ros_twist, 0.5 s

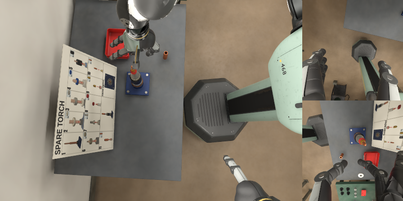R 568 -171 307, -1 -1 -100, 99 -10 -1, 25, tips 0 -22 145, 23 102 129, 0 20 146, -23 102 129. L 339 276 345, 0 0 -100, 0 -100 0, 126, tips 0 76 145, 23 -74 147, 0 -74 147, -23 -74 147. Base. Camera 556 78 880, -1 -14 -99, -100 9 0

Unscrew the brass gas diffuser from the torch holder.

right_twist: {linear: {x: 0.074, y: 0.066, z: -0.002}, angular: {x: 0.01, y: -0.01, z: -0.47}}
right_gripper: {position: 0.026}
right_thumb: {thumb_x: 0.000, thumb_y: 0.000, thumb_z: 0.000}
right_index: {index_x: 0.000, index_y: -0.003, index_z: 0.001}
right_middle: {middle_x: 0.000, middle_y: 0.000, middle_z: 0.000}
right_ring: {ring_x: 0.000, ring_y: -0.003, ring_z: 0.001}
left_twist: {linear: {x: 0.000, y: 0.001, z: 0.000}, angular: {x: 0.00, y: 0.00, z: 0.00}}
left_gripper: {position: 0.126}
left_thumb: {thumb_x: 0.000, thumb_y: 0.000, thumb_z: 0.000}
left_index: {index_x: 0.000, index_y: 0.000, index_z: 0.000}
left_middle: {middle_x: 0.000, middle_y: 0.000, middle_z: 0.000}
left_ring: {ring_x: 0.000, ring_y: 0.000, ring_z: 0.000}
cmd_vel: {linear: {x: 0.000, y: 0.000}, angular: {z: 0.000}}
